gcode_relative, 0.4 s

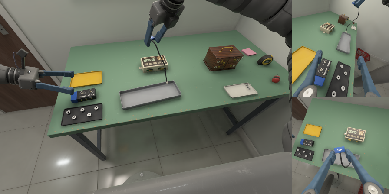R 588 -126 317, 42 19 -89, 42 -91 0, 35. L 546 247 178, 12 -88 -45, -96 -22 17, 124. Camera 93 -13 599, 59 -10 -80, -17 -99 0

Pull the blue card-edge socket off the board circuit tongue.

T1 G91 G1 X0.0 Y0.0 Z0.0 A0.0 B0.0 C0.0 S14.5
